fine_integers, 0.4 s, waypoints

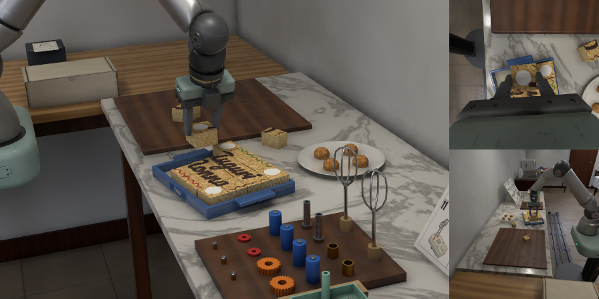R 470 -191 900, -3 32 -95, 100 10 0, 51. Base. Camera 112 -1575 1441, 26 89 -38, 95 -30 -5
47027,-19071,89989,-19313,-21335,-3234,5093,0,0,0

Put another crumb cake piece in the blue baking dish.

40686,-20935,89018,-18146,-22102,-3124,4952,1,-10,0
